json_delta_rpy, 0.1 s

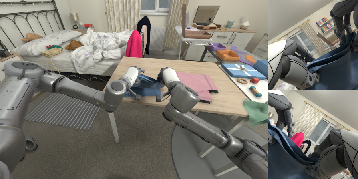R 644 -48 916, 69 18 -70, 68 19 71, 1, tips 16 37 135, 26 53 135, 8 56 136, -11 52 132. L 641 67 910, 69 -18 -70, -68 18 -71, 15, tips 18 -47 132, 24 -98 138, 6 -58 138, -11 -76 132. Base. Camera 139 14 1254, 75 13 -65, 16 -99 0

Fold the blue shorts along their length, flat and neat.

{"right": {"position": {"x": 8.8, "y": -0.1, "z": 8.2}, "rotation": {"roll": -0.6, "pitch": 1.7, "yaw": 0.0}, "grip": 0.00}, "left": {"position": {"x": 8.3, "y": -0.1, "z": 7.6}, "rotation": {"roll": 0.9, "pitch": 1.8, "yaw": -0.1}, "grip": 0.00}}
